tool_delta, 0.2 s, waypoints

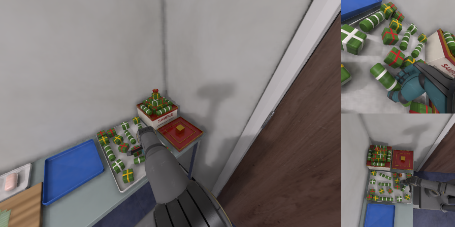R -123 534 345, 10 97 -24, -35 26 90, 26, tips 13 20 104, 18 58 105, 3 59 105. Base. Camera 559, 0 59 80, 100 0 0

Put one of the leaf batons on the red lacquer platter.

R500500499500500500484t501510498i500493498m500496499 B500500500
